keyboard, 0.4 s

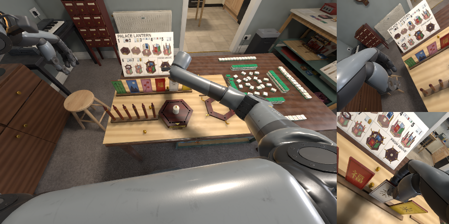R 36 507 584, 0 100 1, -9 -1 100, 0, tips 17 38 123, 24 54 125, 6 53 124, -13 40 61. L -343 240 334, 0 100 0, 14 0 -99, 24, tips 17 -27 124, 25 -67 124, 6 -67 124, -13 -40 67. Base. Head -8 58. Camera 646, 0 84 54, 100 0 0

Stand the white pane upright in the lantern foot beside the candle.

R> r20 ring 0 1 -3
